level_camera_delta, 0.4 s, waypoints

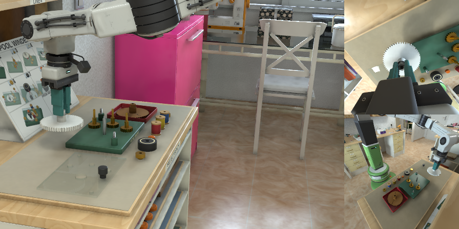R -282 408 1234, -1 100 0, 41 0 91, 18. Base. Camera 554, 1 32 95, 100 -3 0

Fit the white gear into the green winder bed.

R598507627501472499483 B500500500
